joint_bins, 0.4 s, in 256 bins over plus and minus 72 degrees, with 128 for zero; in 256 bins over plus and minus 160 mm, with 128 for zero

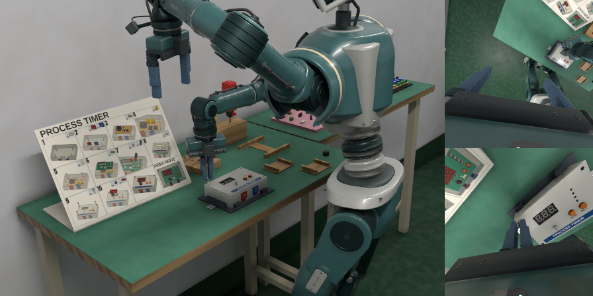R joints 61 0 -81 82 60 -94 124, 402 81 79, 1 0 -100, -72 -70 -1, 7. L joints 1 121 24 113 129 -98 33, 321 345 438, 0 0 -100, 0 -100 0, 110. Torso joints 449. Base. Camera -424 1418 818, 46 -80 -38, -87 -48 -4

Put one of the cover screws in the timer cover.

127 128 127 127 127 130 127 0 128 128 128 128 128 128 128 255 128 128 128 128
